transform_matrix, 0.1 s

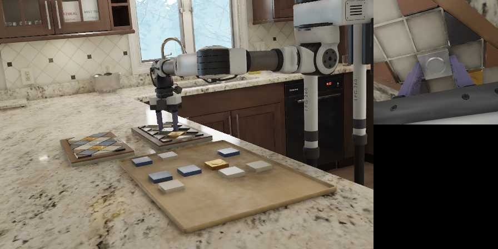R 592 -401 29, 0 0 -100, -64 77 0, 49. Base. Camera 1201 925 348, -45 -87 -21, -88 48 -9
matrix: -0.770 -0.638 -0.003 0.592 -0.638 0.770 0.001 -0.401 0.001 0.003 -1.000 0.029; gripper: 0.049
base: 0.000 0.000 0.000

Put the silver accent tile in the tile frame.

matrix: -0.770 -0.638 -0.002 0.592 -0.638 0.770 0.001 -0.401 0.001 0.002 -1.000 0.028; gripper: 0.064
